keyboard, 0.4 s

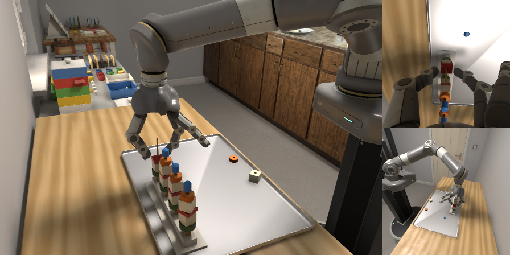R -85 393 685, -1 100 0, 93 1 38, 35, tips 0 -30 176, 30 122 159, 0 28 178, -30 122 160. Base. Camera 519, 0 44 90, 100 -1 0

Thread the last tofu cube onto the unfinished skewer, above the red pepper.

> d21 r65 w3 q3 index 0 3 -2 ring 0 1 -1
